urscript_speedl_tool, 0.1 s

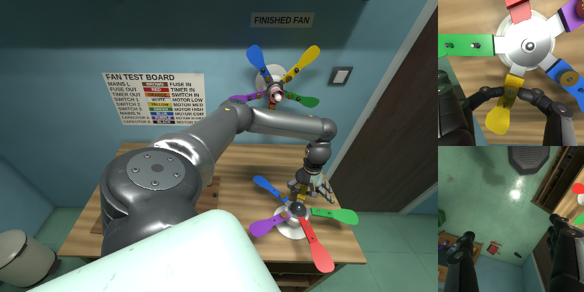R 538 330 -121, 0 100 0, -44 0 90, 126, tips 0 -75 145, 23 74 147, 0 74 147, -23 74 147. L 337 669 446, 7 100 -1, -96 7 25, 20, tips 0 19 130, 23 -102 130, 0 -18 132, -23 -103 129. Base. Head 64 42. Camera 783, 0 67 74, 100 0 0

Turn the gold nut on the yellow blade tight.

speedl(in_tool([0.000, 0.000, 0.000, 0.00, 0.00, 0.00]), a=5) # right
rq_move(0) # right
set_thumb([0.000, 0.000, 0.000]) # right
set_index([0.000, 0.000, 0.000]) # right
set_middle([0.000, 0.000, 0.000]) # right
set_ring([0.000, 0.000, 0.000]) # right
speedl(in_tool([0.000, 0.000, 0.000, 0.00, 0.00, 0.00]), a=5) # left
rq_move(248) # left
set_thumb([0.000, -0.075, -0.046]) # left
set_index([0.000, 0.025, 0.024]) # left
set_middle([0.000, 0.109, -0.087]) # left
set_ring([0.000, 0.025, 0.020]) # left
set_base([0.000, 0.000, 0.00])
set_head([0.00, 0.00])
